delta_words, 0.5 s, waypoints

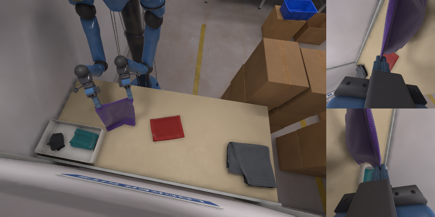R -401 877 419, 28 71 -65, 21 -71 -68, 5. L -208 877 480, 18 70 -69, -21 71 67, 4. Base. Camera 1186, 0 91 42, 100 0 0

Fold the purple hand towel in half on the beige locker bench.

R left 17 down 39 away 48 tipaway 4 tipleft 2 close 2 L left 16 down 38 away 48 tipaway 5 tipleft 1 close 1 B500500500
